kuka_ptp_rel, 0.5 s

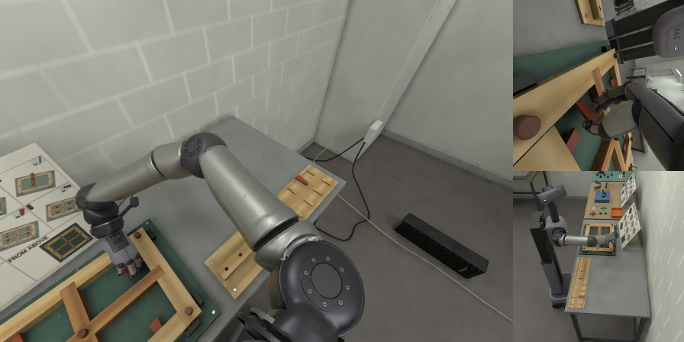R joints 99 24 58 74 -32 -81 -152, 456 -17 34, 3 38 -92, -100 7 0, 16, tips 13 23 104, 20 51 105, 5 53 106, -9 36 47. Torso joints 775. Base. Head -56 48. Camera 95 -67 588, 37 -55 -74, -83 -56 0

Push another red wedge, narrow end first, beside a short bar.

PTP_REL {A1 1.46, A2 -7.32, A3 -3.57, A4 -4.08, A5 -1.68, A6 -3.42, A7 7.49}
GRIP(1.8)
